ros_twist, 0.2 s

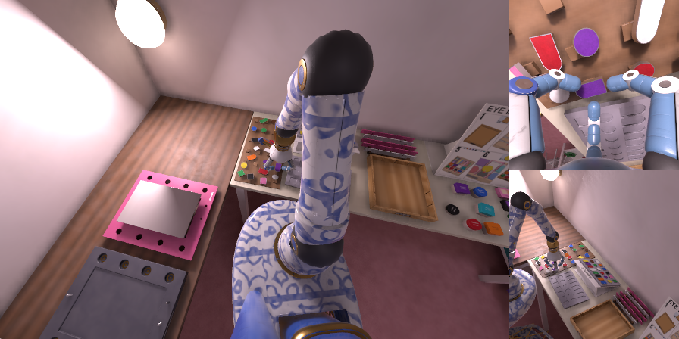R 403 8 22, 0 0 -100, 38 -93 0, 37, tips 0 -27 132, 23 13 133, -23 13 133. Base. Camera 6 145 720, 49 -4 -87, -9 -100 0

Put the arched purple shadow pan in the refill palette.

twist: {linear: {x: -0.002, y: 0.001, z: -0.035}, angular: {x: 0.00, y: 0.00, z: 0.00}}
gripper: {position: 0.037}
thumb: {thumb_x: 0.000, thumb_y: 0.000, thumb_z: 0.000}
index: {index_x: 0.000, index_y: 0.000, index_z: 0.000}
middle: {middle_x: 0.000, middle_y: 0.000, middle_z: 0.000}
cmd_vel: {linear: {x: 0.000, y: 0.000}, angular: {z: 0.00}}
